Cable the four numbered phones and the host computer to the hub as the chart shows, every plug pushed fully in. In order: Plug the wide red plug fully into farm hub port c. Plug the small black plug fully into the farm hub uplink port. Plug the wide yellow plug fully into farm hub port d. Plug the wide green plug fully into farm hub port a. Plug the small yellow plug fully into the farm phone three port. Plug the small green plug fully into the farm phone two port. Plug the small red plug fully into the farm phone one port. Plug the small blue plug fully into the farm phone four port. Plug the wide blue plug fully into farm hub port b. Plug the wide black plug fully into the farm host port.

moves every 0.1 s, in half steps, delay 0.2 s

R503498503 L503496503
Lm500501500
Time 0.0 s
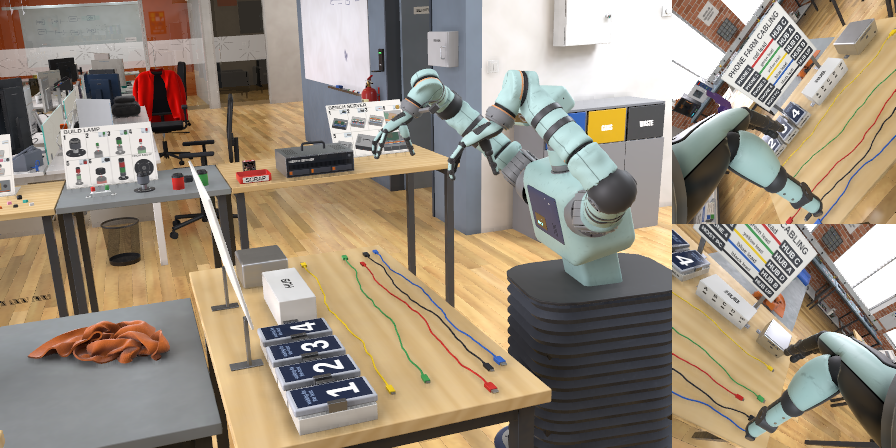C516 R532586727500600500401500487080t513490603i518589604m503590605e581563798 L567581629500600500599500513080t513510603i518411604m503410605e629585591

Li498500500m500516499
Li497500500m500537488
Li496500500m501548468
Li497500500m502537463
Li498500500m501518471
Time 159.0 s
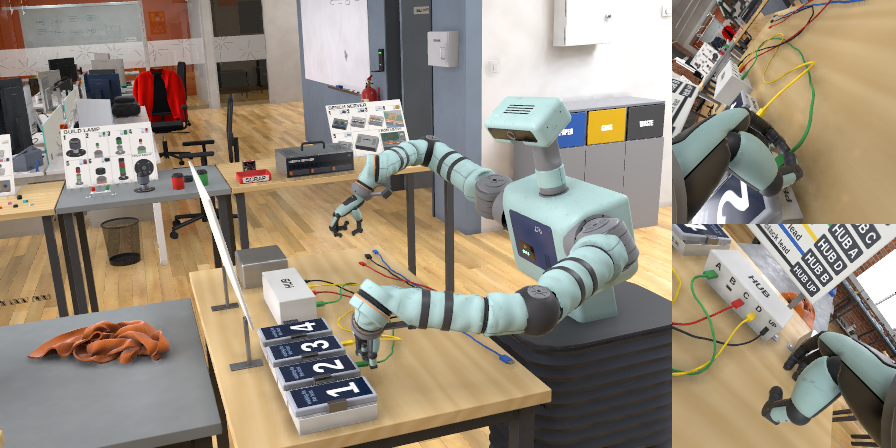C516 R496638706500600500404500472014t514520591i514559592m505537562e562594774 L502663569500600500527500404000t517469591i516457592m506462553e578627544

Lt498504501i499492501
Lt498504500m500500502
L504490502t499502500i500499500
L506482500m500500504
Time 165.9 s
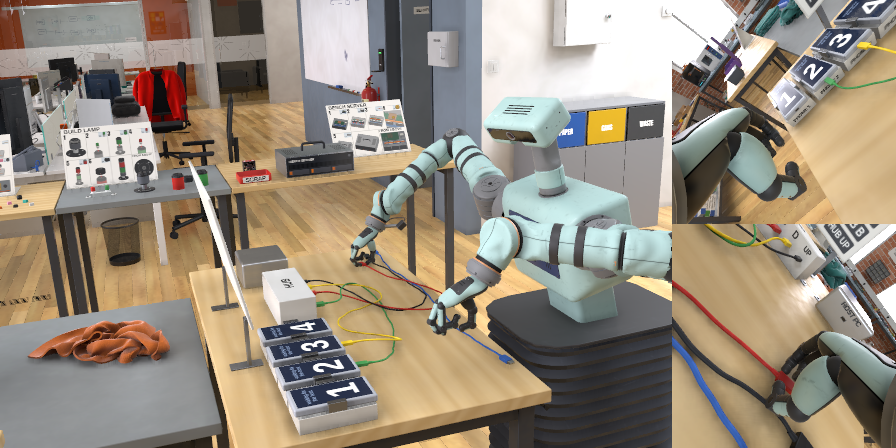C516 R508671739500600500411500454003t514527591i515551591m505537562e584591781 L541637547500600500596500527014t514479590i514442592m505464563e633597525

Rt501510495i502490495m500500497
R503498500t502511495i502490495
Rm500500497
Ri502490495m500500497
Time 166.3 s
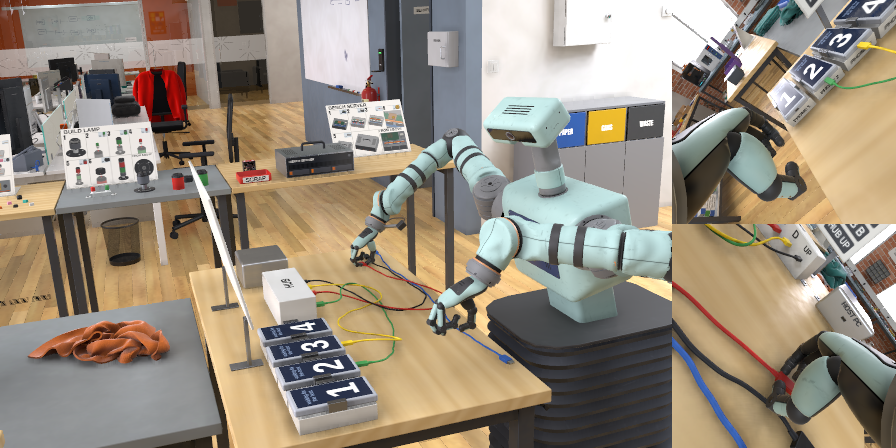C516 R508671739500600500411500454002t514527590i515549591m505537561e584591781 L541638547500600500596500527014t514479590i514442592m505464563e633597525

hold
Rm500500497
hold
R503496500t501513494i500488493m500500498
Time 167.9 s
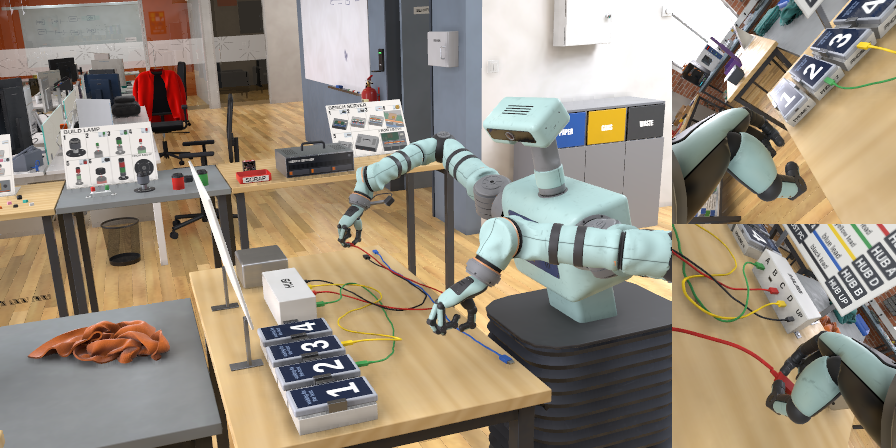C516 R498648717500600500424500435002t515528591i515548592m505538553e572593778 L541638547500600500596500527014t514479590i514442592m505464563e633597525

R523498399499470501500
R523496399499470501500e433508458
R523496399500470500500
R523498399500468500500
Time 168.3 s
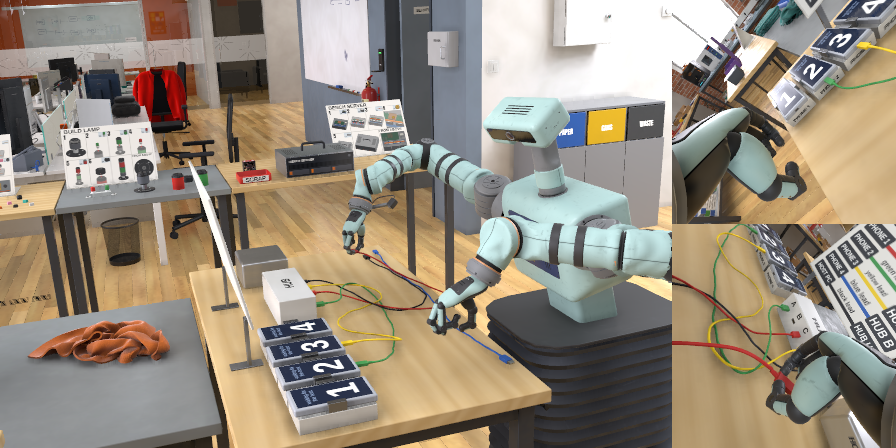C516 R501647695500600500441500419002t515528591i515548592m505538553e559596773 L541637547500600500596500527014t514479590i514442592m505464563e633597525

R521498401497468500500
R521496401497470500500
R523496399499470501500
R521496401499470501500
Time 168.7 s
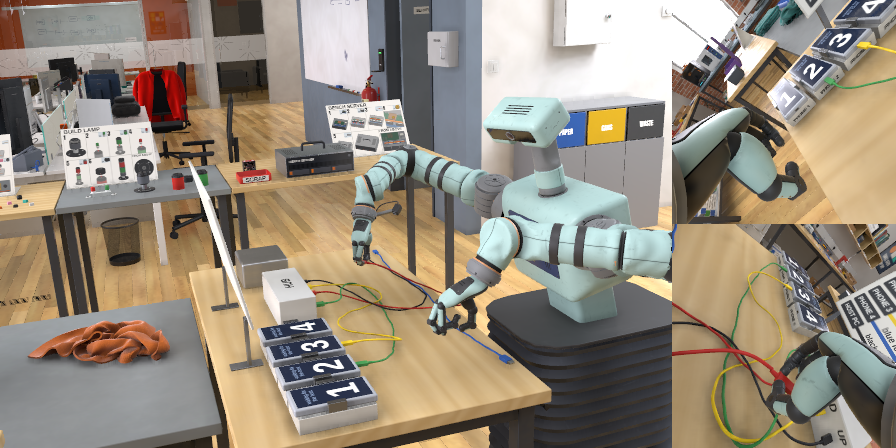C516 R506647672500600501462501407002t515528591i515548592m505538553e544599761 L541638547500600500596500527014t514479590i514442592m505464563e633597525

R521498401500470500500
R523498399500470500500e453512408
R521498401497470500500e461510406
R521496401497470500500
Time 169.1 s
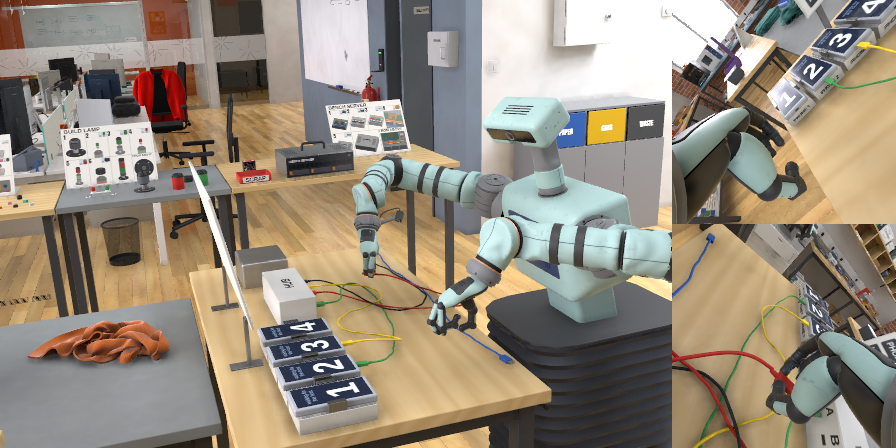C516 R510647650500600501485501401002t515528591i515548592m505538553e531602743 L541637547500600500596500528014t514479590i514442592m505464563e633597525

R521496401499470501500
R521498403499470501500
R521498406499470501500
R519498413499472501500
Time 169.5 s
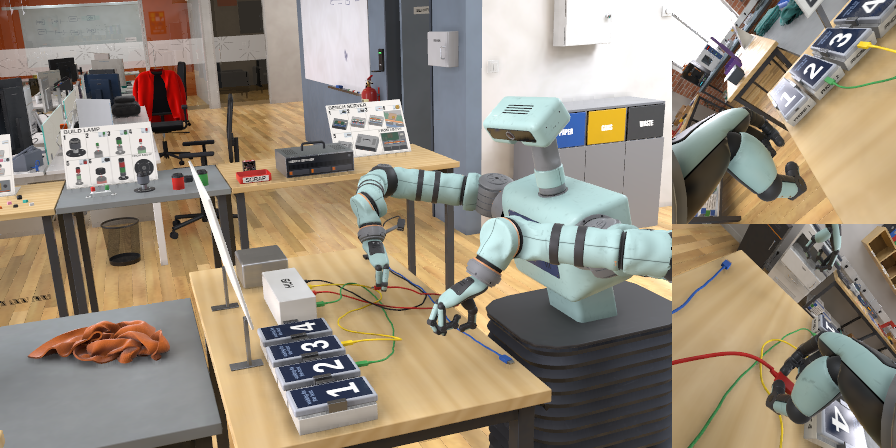C516 R515647627501600501508501400002t515528591i515548592m505538553e524604721 L541638547500600500596500528014t514479590i514442592m505464563e633597525

R514496431499478501500
R511496452497486500500
R507496478
R502496496499498501500
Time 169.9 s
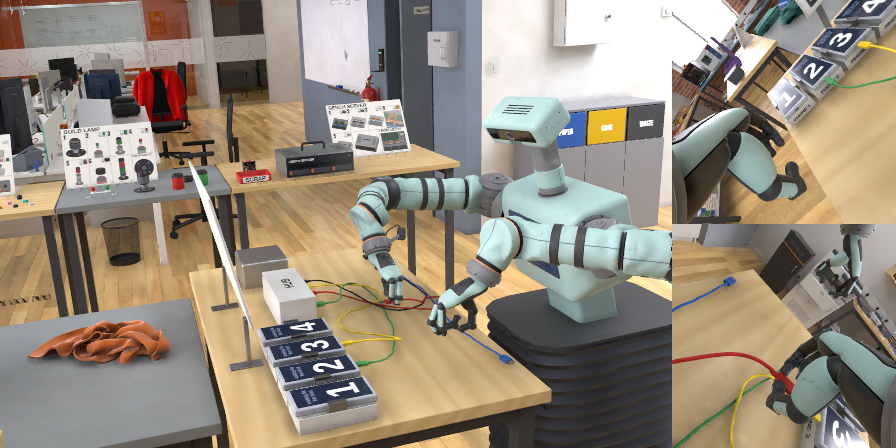C516 R519647608500600502529501404002t515528591i515548592m505538553e523607700 L541638547500600500596500528014t514479590i514442592m505464563e633597525

hold
R501498504499500501500
hold
hold
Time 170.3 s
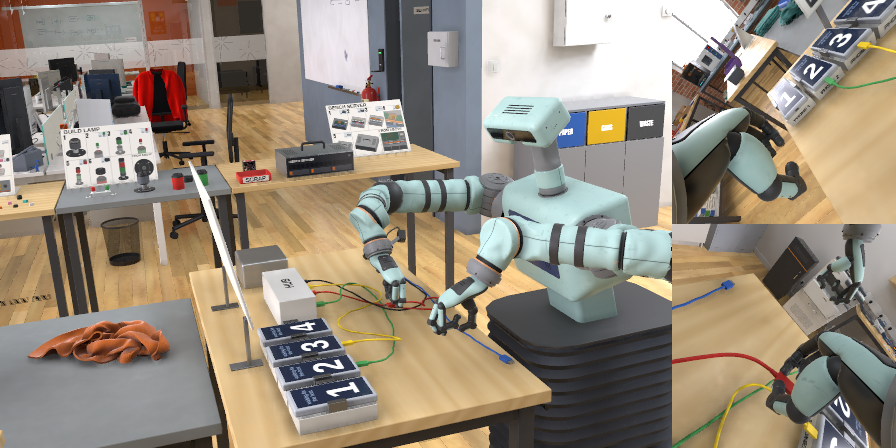C516 R520647604500600501532501405002t515528591i515548592m505538553e524608697 L541637547500600500596500527014t514479590i514442592m505464563e633597525

hold
hold
R501496504
R500496506
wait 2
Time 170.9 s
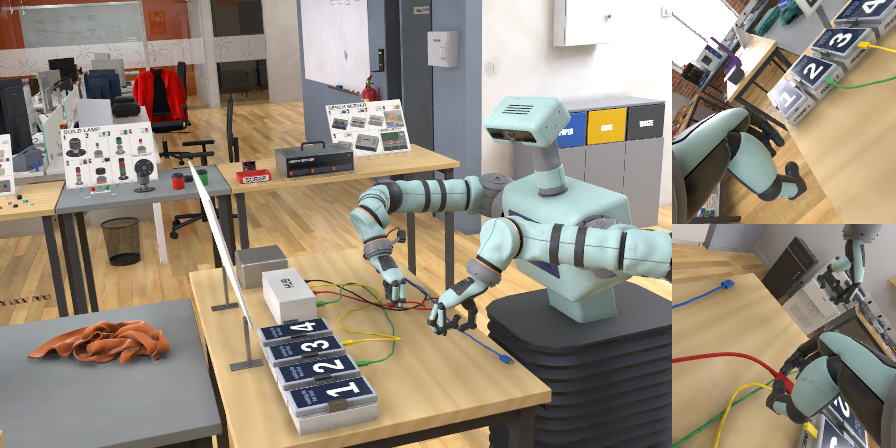C516 R520647605500600500532500405002t515528591i515548592m505538553e524608697 L541638547500600500596500527014t514479590i514442592m505464563e634597525

hold
B500503500
B502513500
B504526500
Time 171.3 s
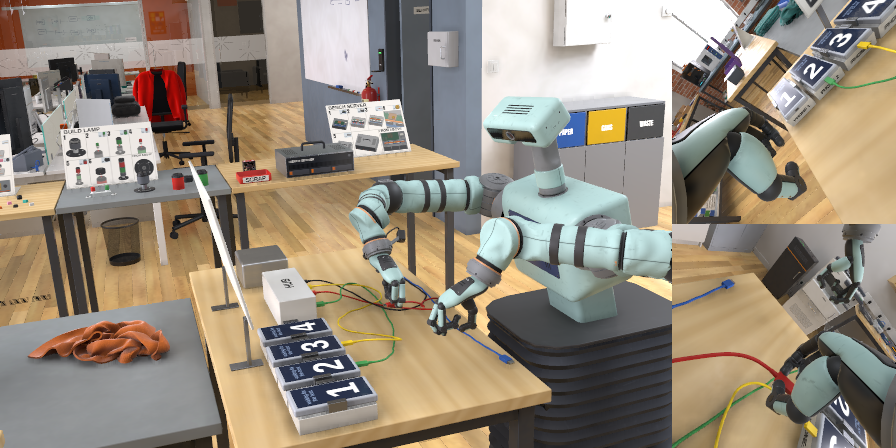C516 R519647605500600500532500405002t515528591i515548592m505538553e524608698 L541638547500600500596500527014t514479590i514442592m505464563e634597525

B506539500
B507549500
B508555500
B509559500
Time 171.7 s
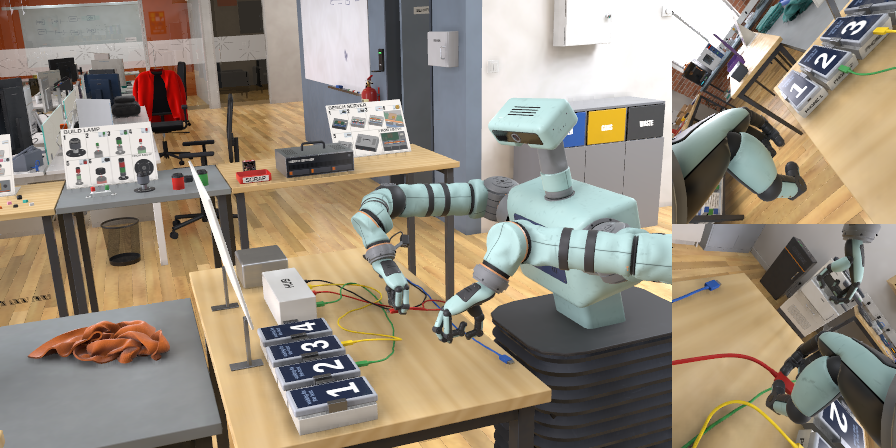C516 R521647592500600500532500405002t515528591i515548592m505538553e525608687 L543637535500600500596500527014t514479590i514442592m505464563e635597514

B509560500
B508556501
B508549501
B506540500
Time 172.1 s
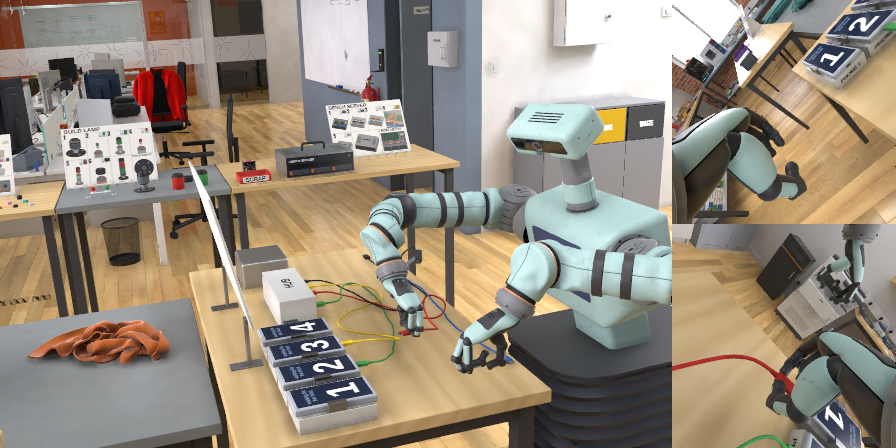C516 R524647565500600501532501405002t515528591i515548592m505538553e528608661 L547638508500600501596500527014t514479590i514442592m505464563e638597489

B504528500
B502515500
hold
hold
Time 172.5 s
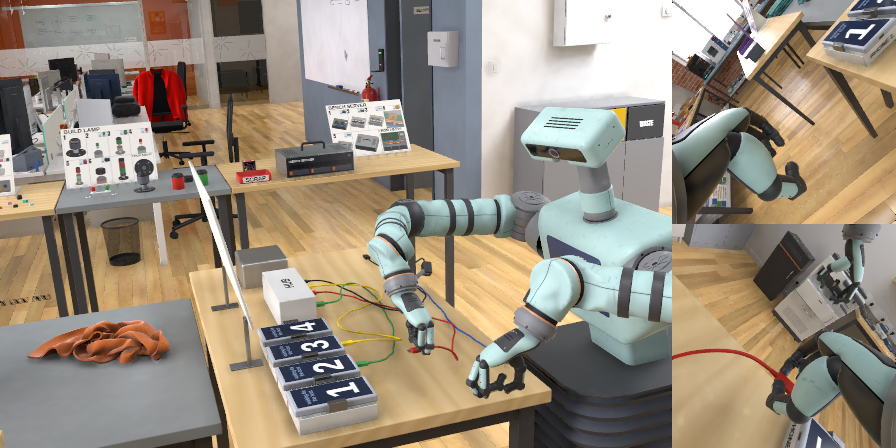C516 R527647549500600501532501405002t515528591i515548592m505538553e530608644 L549638491500600501596500528014t514479590i514442592m505464563e640597471

hold
hold
hold
hold
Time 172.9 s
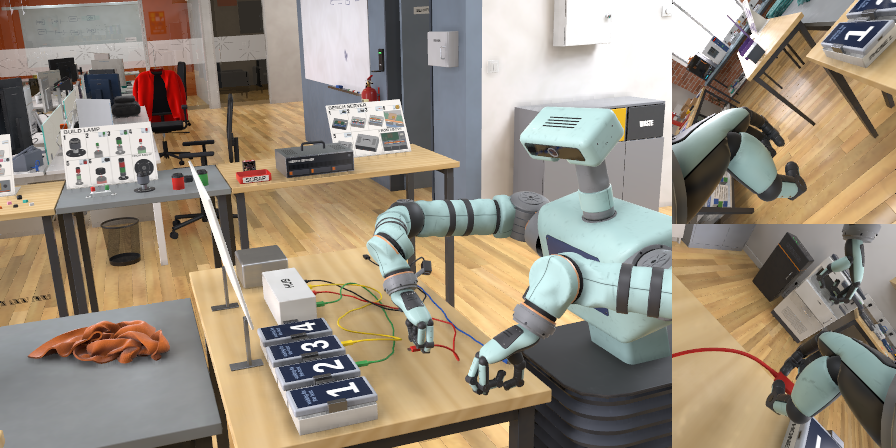C516 R526647551500600500532500405002t515528591i515548592m505538553e531608643 L549637493500600500596500527014t514479590i514442592m505464563e641597470

hold
hold
hold
R501500501
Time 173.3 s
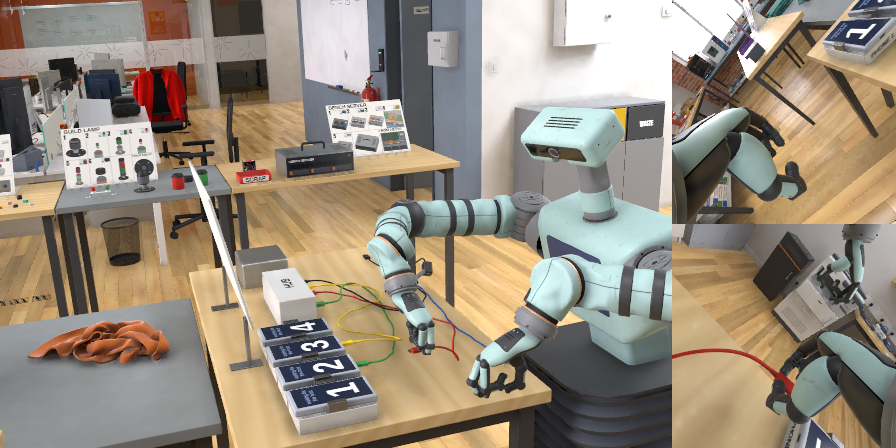C516 R527647550500600500532500405002t515528591i515548592m505538553e531608642 L549638492500600500596500528014t514479590i514442592m505464563e641597470

R496514501
R487528504
R481542503
R480550502
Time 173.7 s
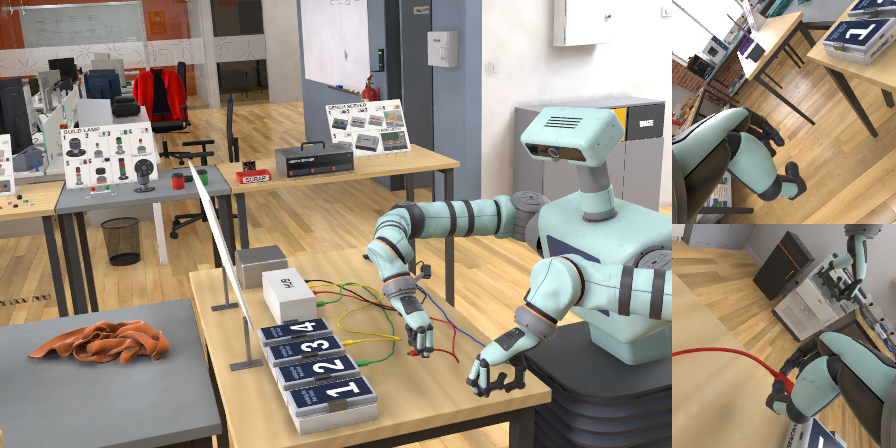C516 R526649550500600500532500405002t515528591i515548592m505538553e531609642 L549638492500600500596500528014t514479590i514442592m505464563e641597470

R484544501
R492530500
R497514500
hold
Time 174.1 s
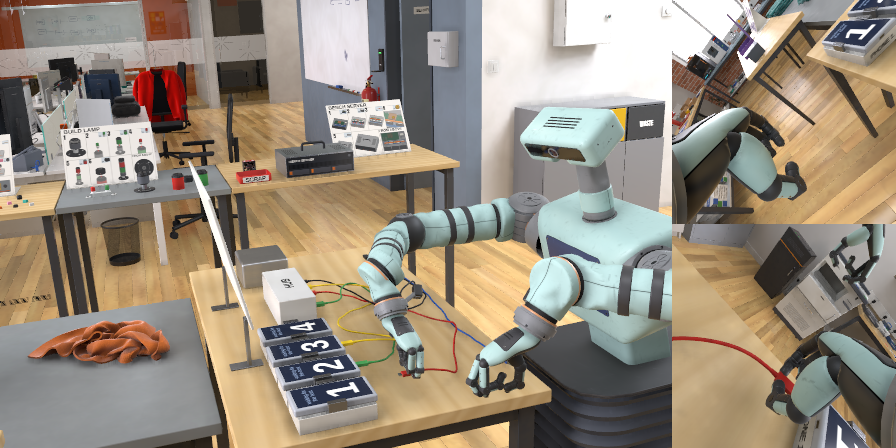C516 R521659550500600501532500405002t515528591i515548592m505538553e531616641 L549638492500600500596500528014t514479590i514442592m505464563e641597470

hold
R493498501499500499500
R483500496
R475500493500500497500
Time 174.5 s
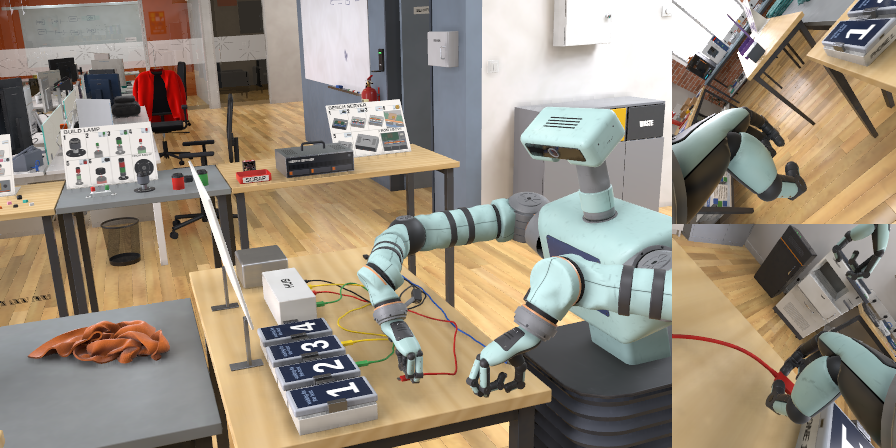C516 R521661549500600500532500405002t515528591i515548592m505538553e531618641 L549638492500600500596500528014t514479590i514442592m505464563e641597470

R469500490
R471500491
R476498494500500500500
R482496498
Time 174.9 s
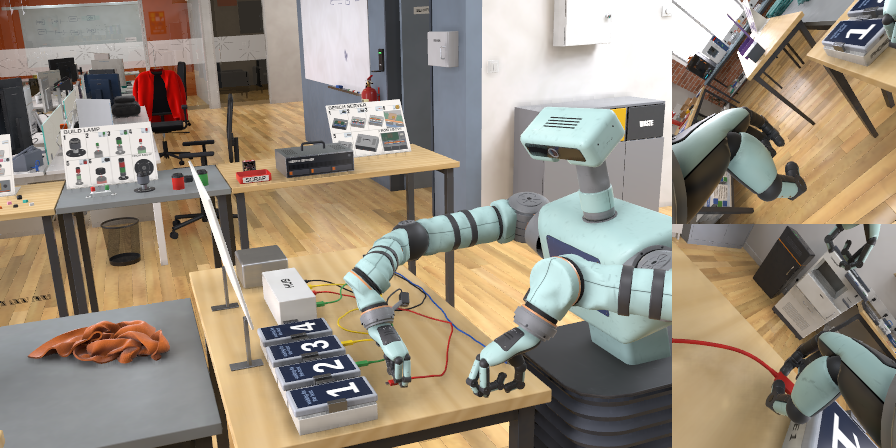C516 R515662547502600500533500405002t515528591i515548592m505538553e532619636 L549638492500600500596500528014t514479590i514442592m505464563e641597470

R489496499500502500500
R496498501
hold
hold
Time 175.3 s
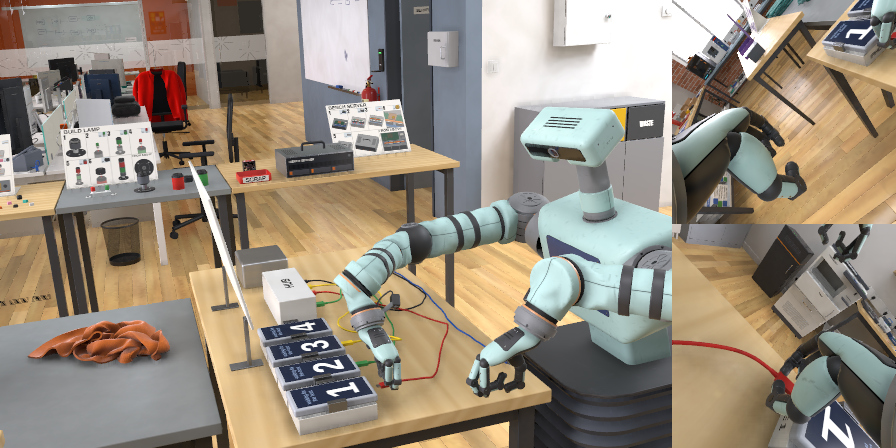C516 R511662546503600501532500405002t515528591i515548592m505538553e533619632 L549638492500600500596500528014t514479590i514442592m505464563e641597470

hold
R499496501
R497496500
R499496501
R497496503
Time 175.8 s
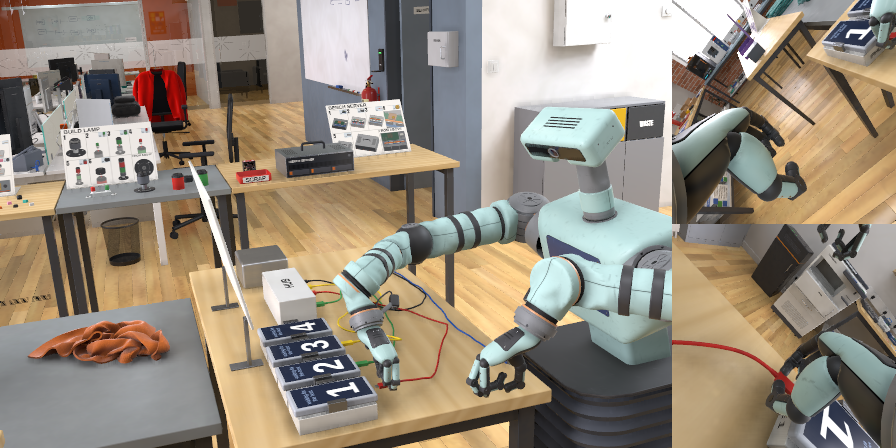C516 R510662546503600501532500405002t515528591i515548592m505538553e534619631 L549638492500600500596500528014t514479590i514442592m505464563e641597470

R497496503
R499496501
R499496501
R497496503
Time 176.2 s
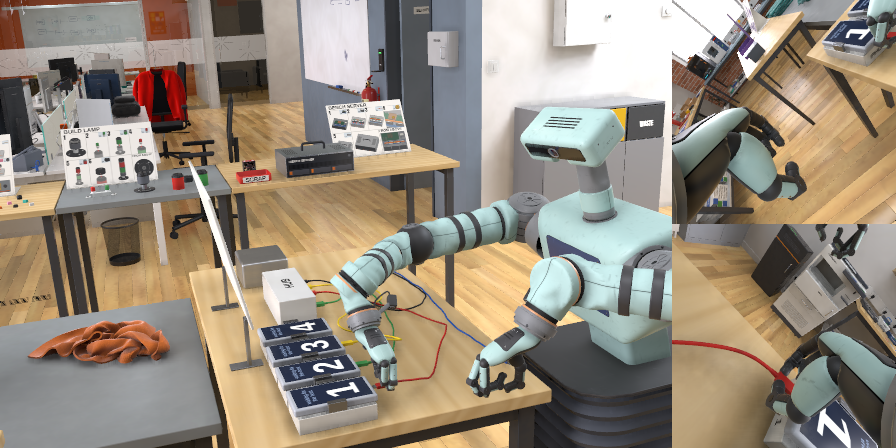C516 R509662545503600501532500405002t515528591i515548592m505538553e534619630 L549638492500600500596500528014t514479590i514442592m505464563e641597470

R496496501
R494496503
R493496504500496500500
R491498502500494500500
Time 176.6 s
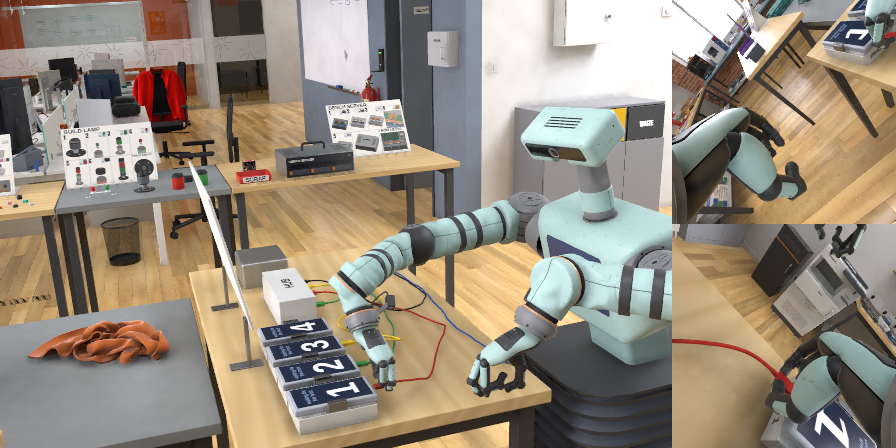C516 R508662545503600501532500405002t516528591i515548592m505538553e534619629 L549637492500600500596500528014t514479590i514442592m505464563e641597470

R493498504499496501500
hold
hold
hold
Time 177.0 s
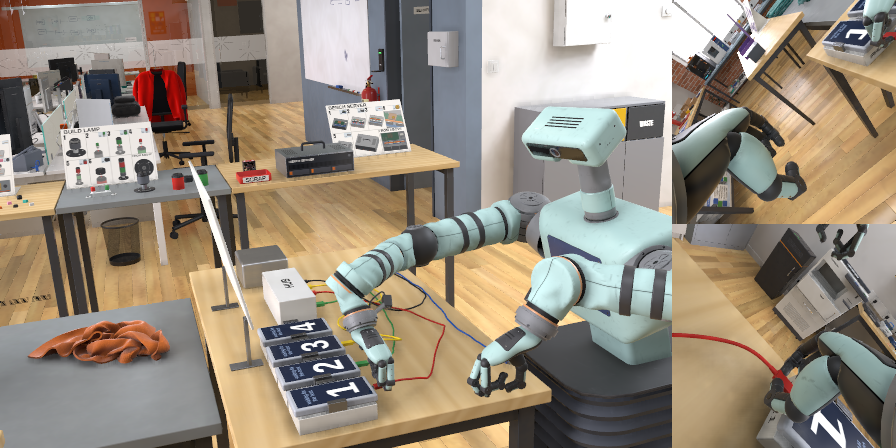C516 R508661545502600500535499406002t517528591i515548592m505538553e535619627 L549637492500600500596500528014t514479590i514442592m505464563e641597470

R496500504t499519488i504482487
R494500503i504481486
R493500504
R490500504
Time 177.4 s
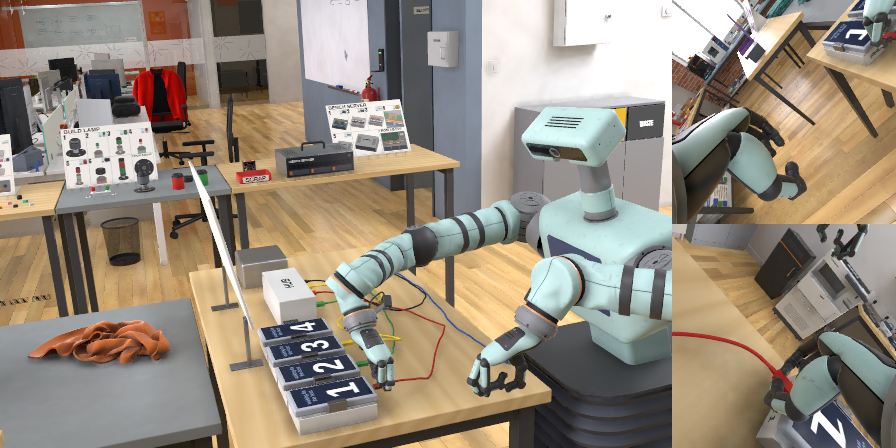C516 R508662545502600500535499406002t517528591i515548592m505538553e535620627 L549637492500600500596500528014t514479590i514442592m505464563e641597470

R489500502
R489498502
hold
hold
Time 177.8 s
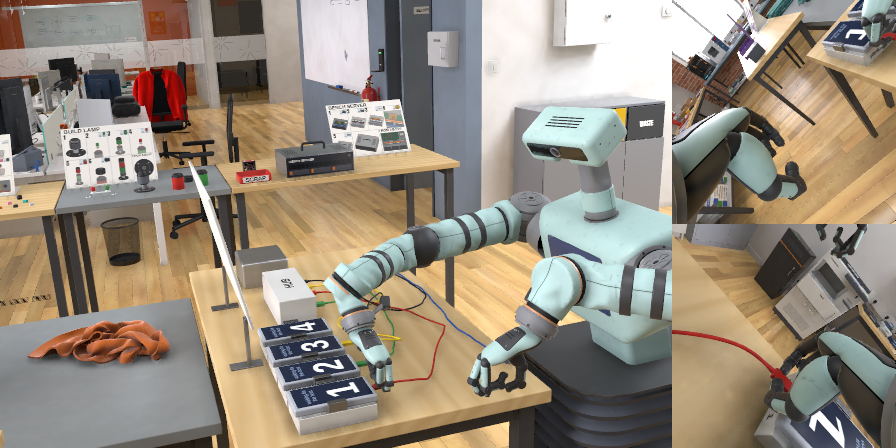C516 R507662544502600500535499407002t517528591i516548592m505538553e536620625 L549637492500600500596500528014t514479590i514442592m505464563e641597470

hold
hold
R498498504t499510495i501489494
R500496503t501500500i500499500
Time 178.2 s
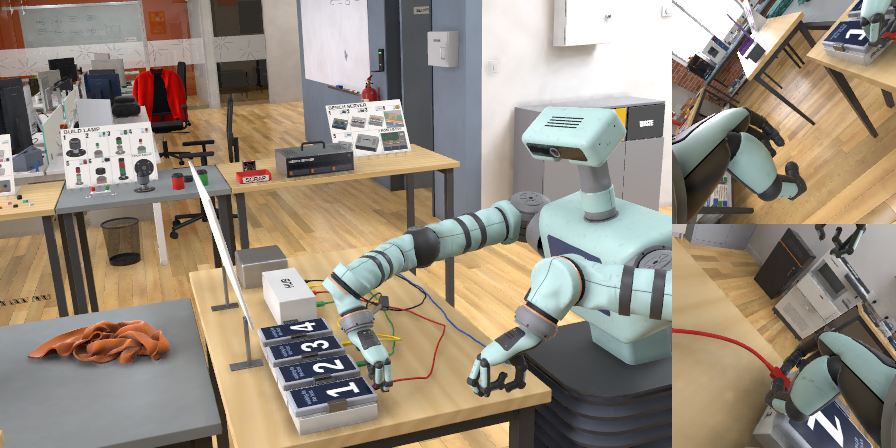C516 R506662544502600500535499407001t517529590i516548592m505538553e536620625 L549637492500600500596500528014t514479590i514442592m505464563e641597470

Rt500499500i500501500
R501496504t500499500i500502500
Rt499498499i500502499
R505496503t499497499i500502499
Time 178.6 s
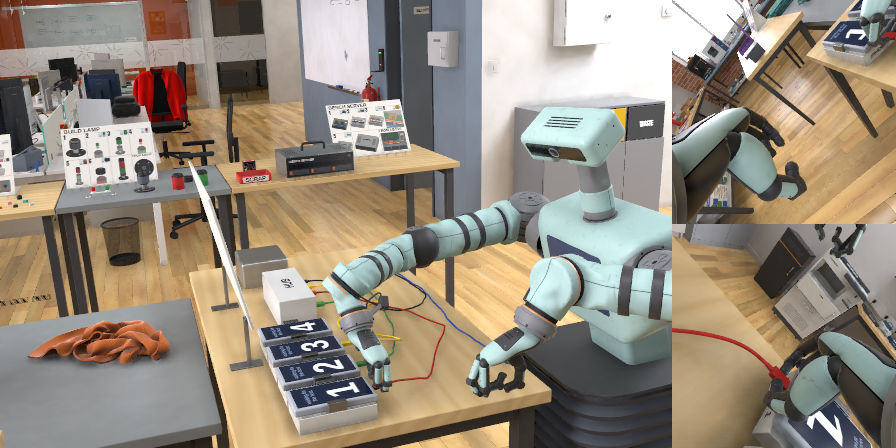C516 R506662544502600500535499406003t517527591i516550593m505538553e536619625 L549638492500600500596500528014t514479590i514442592m505464563e641597470

R510498505500502500500i500502500
R514500506501506501500
R518500508500508503500t499501500i499502500m500499504
R521500508497510503500t499501501m500500505e488496532
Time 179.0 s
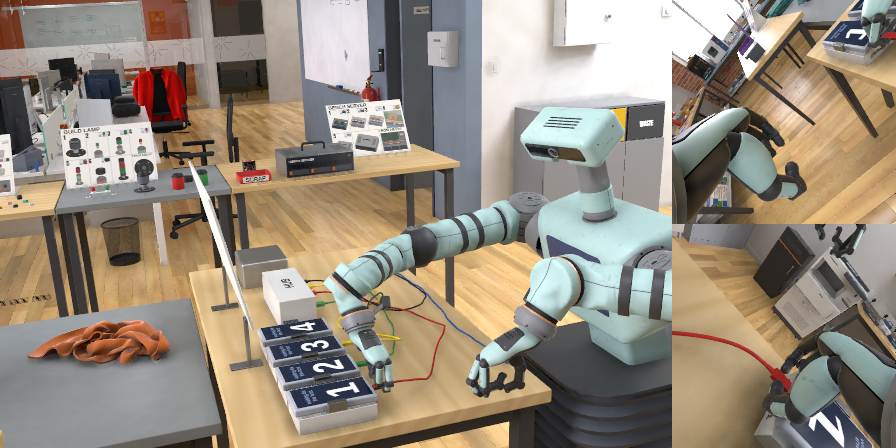C516 R507662544502600501534500406007t516525590i516552592m505538553e535619626 L549638492500600500596500528014t514479590i514442592m505464563e641597470

R518500508499508501500m500500506
R515500508499504501500m500500505
Rt499500500m500499504
R503498503500502500500
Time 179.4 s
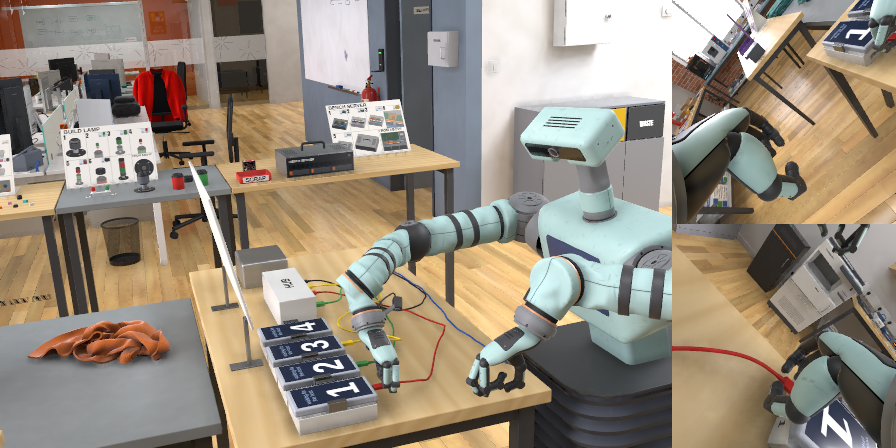C516 R510663546500600500528500404007t516526590i515554592m505537558e533618633 L549637492500600500596500528014t514479590i514442592m505464563e641597470

Rm500500502
R503496503
Rt500502500i500497500
R503498503t500504500i501495500
hold
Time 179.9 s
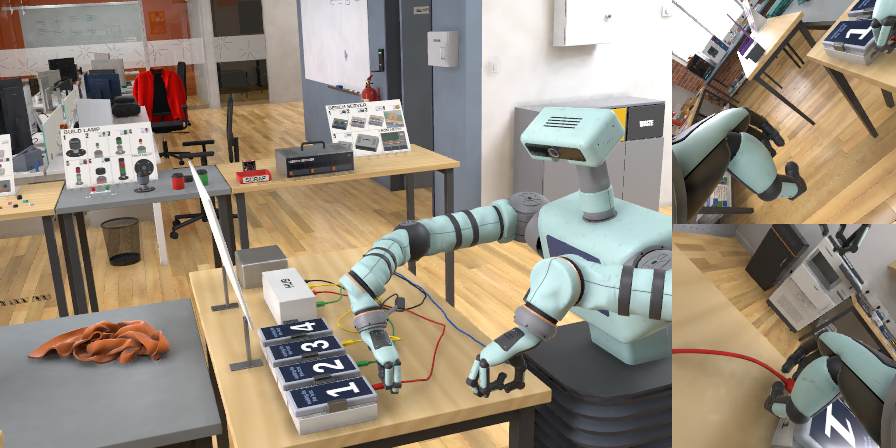C516 R511663546500600500527500404006t515526590i515554592m505536562e533619634 L549638492500600500596500528014t514479590i514442592m505464563e641597470

R503498500i501495500
Rt500502500i501495500
Rt500502500i500495500
Rt500503500i500495500
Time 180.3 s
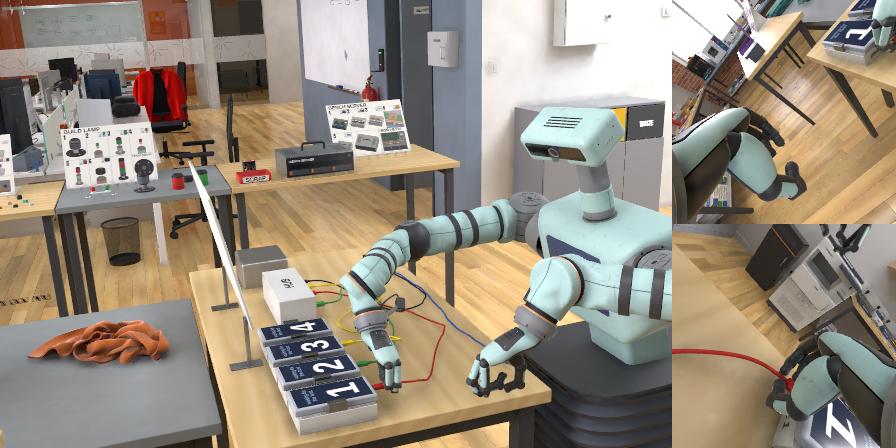C516 R511663546500600500527500404001t515529590i516549592m505537562e533619634 L549638492500600500596500528014t514479590i514442592m505464563e641597470

Rt500499500i500495499
R501494501t500502498i501497498
R499492501t500506497i501494496m500500498
R497494503t501510496i502492495m500500497
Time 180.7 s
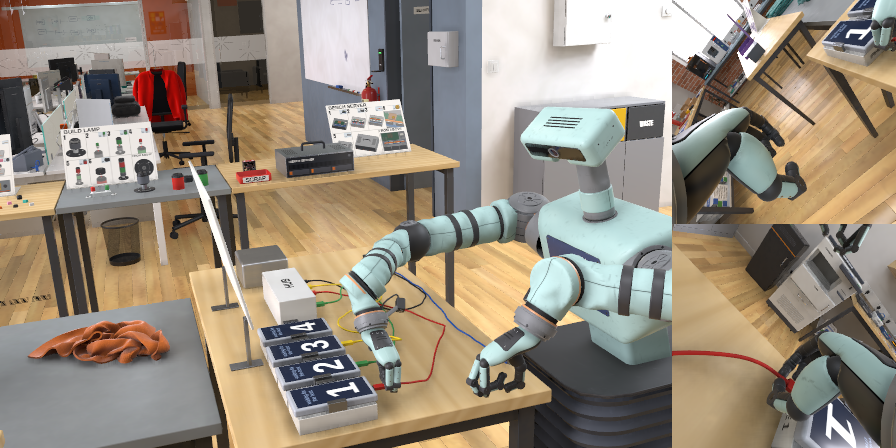C516 R511663545500600500527500404000t515530591i516544593m505537562e533619634 L549638492500600500596500528014t514479590i514442592m505464563e641597470

R494496503
R491496502m500500497
R491496502t500508496
R489498502m500500497
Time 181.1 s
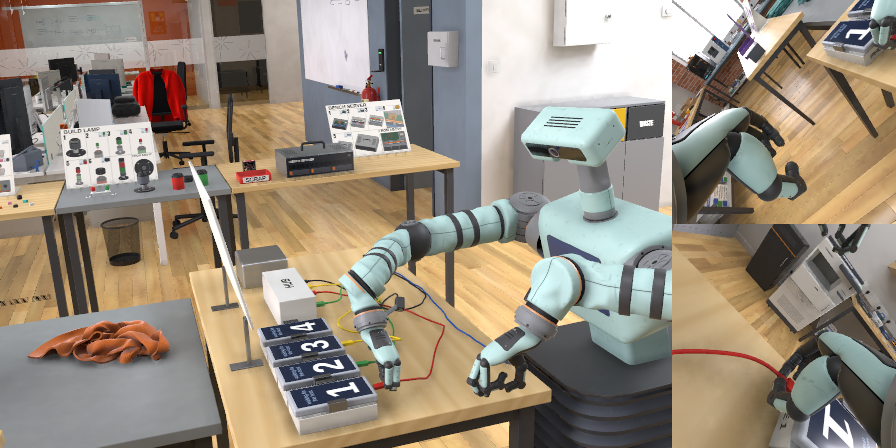C516 R511663545500600500527500404000t515531590i516543592m505537560e533619633 L549637492500600500596500528014t514479590i514442592m505464563e641597470

R487500504
R487500504
R484500503m500500498
R487500501
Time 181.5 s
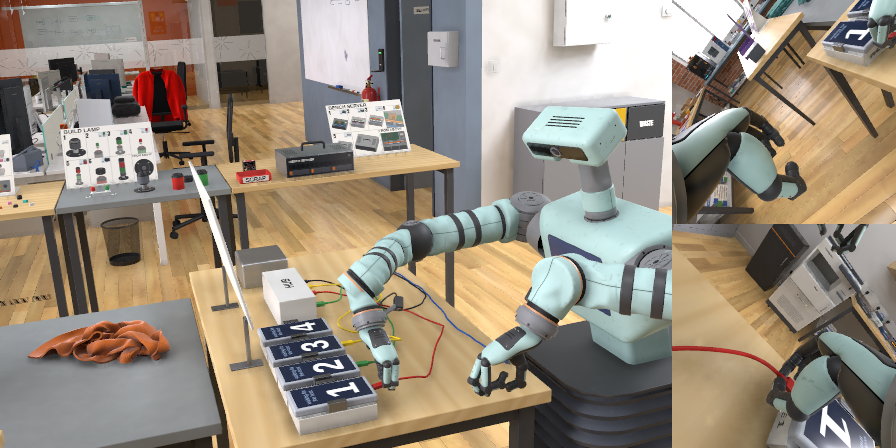C516 R510662545500600500527500404000t516531590i516543591m506537557e533619632 L549637492500600500596500528014t514479590i514442592m505464563e641597470

hold
Rm500500498
hold
hold
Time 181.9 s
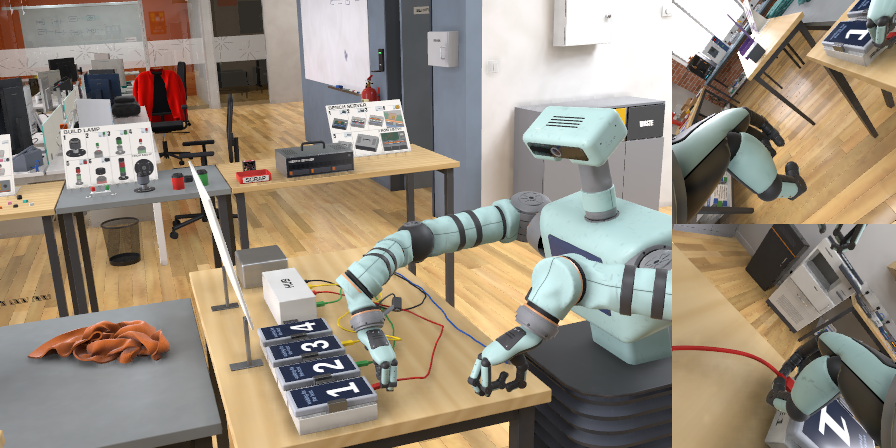C516 R509662545499600500528500404000t516531590i516543591m506537555e533619632 L549637492500600500596500528014t514479590i514442592m505464563e640597470

R496498504m500501499
R503496503t500505498i501497497m500500501
R503496503t499500499i500504499m500500505
R503496503t499497500i499508500m500498507
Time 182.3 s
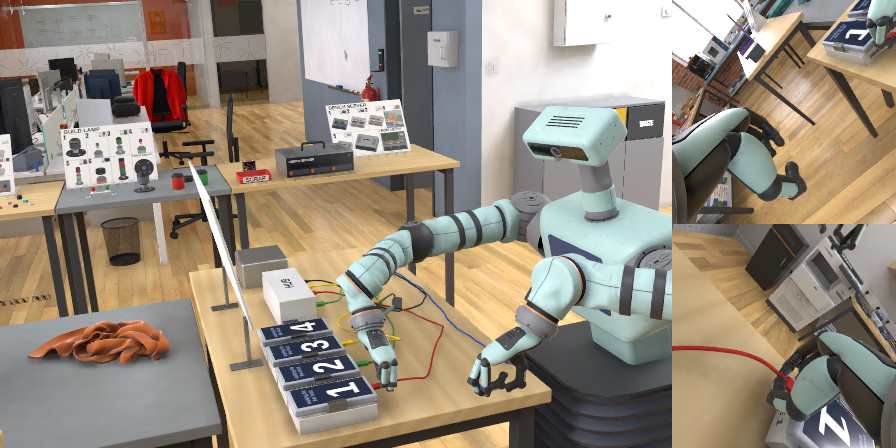C516 R509662545499600500527500404000t516531590i516543591m506537553e533619632 L549637492500600500596500528014t514479590i514442592m505464563e640597470

Rt499496501i499508501m500499507
R504494502t498495501i498507501m500500505
R505488503i499503500
R505482503t499499500
